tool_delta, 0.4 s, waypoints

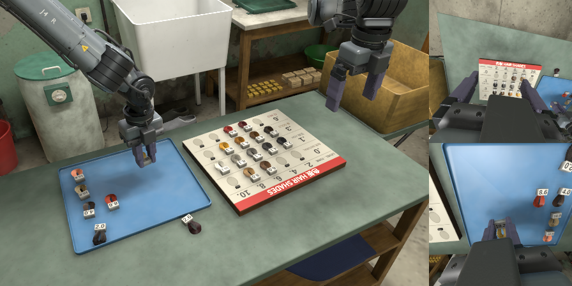R -171 582 662, -1 100 -1, -81 -1 -59, 23. L 293 379 629, 0 100 0, -90 0 -45, 94. Base. Camera 1461, 1 62 78, 100 -1 0

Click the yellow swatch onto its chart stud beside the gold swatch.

R537373497501500508477 L500500500 B500500500
